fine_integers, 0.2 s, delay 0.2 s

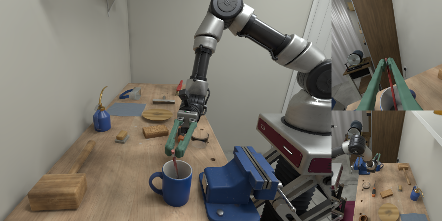R 540 262 184, 28 96 -7, 96 -28 -1, 5. Camera 563 606 413, 0 -93 -37, -100 -1 2
54036,26223,18373,-14776,-10997,-13653,550

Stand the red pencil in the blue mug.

53862,25930,15519,-14997,-11157,-13488,631
